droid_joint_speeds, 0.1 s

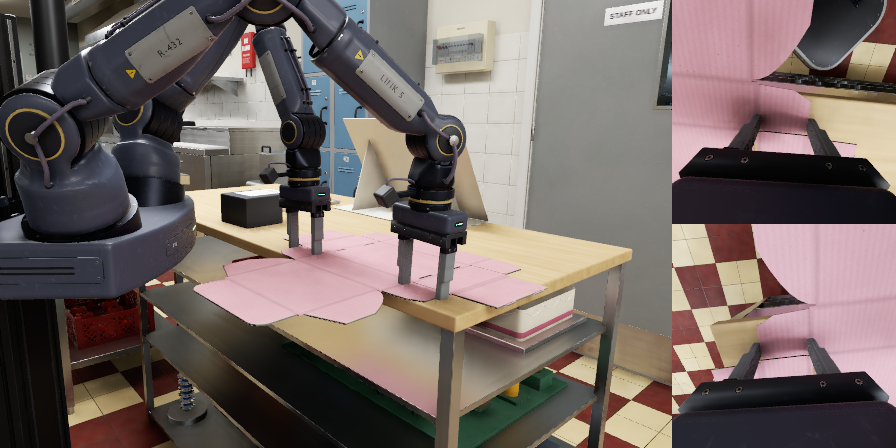R joints 1 58 3 73 -26 54 -18, 577 -174 854, -3 4 -100, -59 81 5, 67. L joints -22 46 -6 115 -30 27 82, 393 73 854, 1 -4 -100, -60 80 -4, 66. Torso joints 549. Base. Camera 400 -917 1103, 5 98 -20, 100 -5 1

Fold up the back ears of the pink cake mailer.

[-0.01, -0.07, 0.01, 0.05, 0.01, 0.02, 0.00, 0.41, -0.02, -0.08, 0.02, 0.02, 0.02, 0.06, 0.00, 0.41, 0.001, 0.000, 0.000, 0.00]
